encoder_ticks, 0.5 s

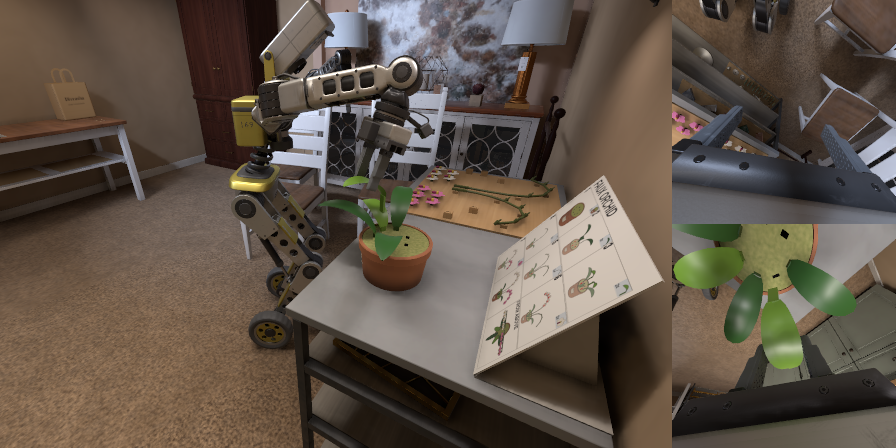R joints 136 70 -131 57 -96 115 -50, 335 -636 1021, -32 -16 -93, 45 -89 0, 45. L joints 126 75 -89 130 -66 106 -121, 302 279 1045, 14 0 -99, 0 100 0, 110. Torso joints 332. Base. Camera 292 -1258 1244, -3 89 -46, 100 3 0
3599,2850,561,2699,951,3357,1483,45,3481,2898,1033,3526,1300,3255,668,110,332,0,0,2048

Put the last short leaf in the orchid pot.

3558,2871,558,2722,947,3303,1462,36,3482,2898,1033,3526,1300,3255,668,110,332,0,0,2048
